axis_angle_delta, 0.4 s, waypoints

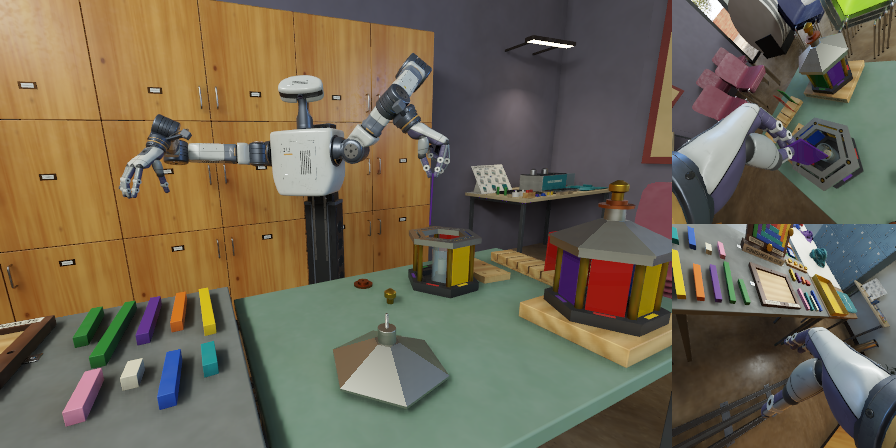R 601 -270 283, 0 0 -100, 100 0 0, 96, tips 15 -12 123, 21 106 124, 4 106 125, -13 107 122, -28 104 102. L 398 551 316, -1 3 -100, 14 -99 -4, 0, tips 15 -37 124, 24 -51 126, 7 -52 125, -10 -43 56, -22 -42 51. Base. Camera 1306 611 368, -91 -35 -21, -35 93 -4

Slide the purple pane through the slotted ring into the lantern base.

right position: 0.0 0.0 0.0; rotation: 0.97 0.22 0.08 0.1
left position: 2.3 -3.5 -2.1; rotation: 0.01 0.00 1.00 7.9; thumb: 0.1 -1.4 -0.5; index: -0.3 0.8 -0.3; middle: -0.1 0.6 -0.3; ring: 0.0 0.0 0.0; little: 0.1 0.2 0.1
base: 0.0 0.0 0.0
